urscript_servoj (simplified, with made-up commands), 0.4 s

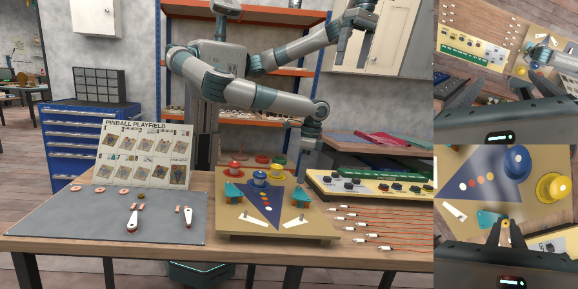R joints 77 4 -93 70 -102 82 -148, 656 57 109, 0 0 -100, -57 82 0, 23. L joints 120 35 -97 84 -67 103 -130, 632 233 532, 0 0 -100, 0 -100 0, 128. Torso joints 834. Base. Camera 1130 -598 452, -82 48 -30, 48 87 7
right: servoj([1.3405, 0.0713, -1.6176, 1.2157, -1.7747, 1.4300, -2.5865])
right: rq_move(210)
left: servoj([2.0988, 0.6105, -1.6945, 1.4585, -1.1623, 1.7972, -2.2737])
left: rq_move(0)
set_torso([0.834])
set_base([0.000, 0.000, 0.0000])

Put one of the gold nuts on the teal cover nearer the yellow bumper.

right: servoj([1.3350, 0.0678, -1.6204, 1.2072, -1.7800, 1.4216, -2.5914])
right: rq_move(255)
set_base([0.000, 0.000, 0.0001])
